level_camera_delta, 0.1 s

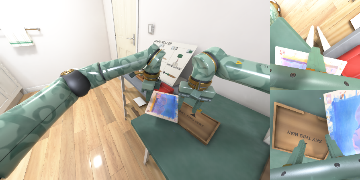R 234 303 284, 1 100 0, -93 1 37, 50. L 68 305 353, -1 100 2, 36 -1 93, 0. Base. Camera 369, 0 58 81, 100 0 0

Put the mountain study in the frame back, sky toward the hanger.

R497499501501499501502 L504500498499501499500 B501493532
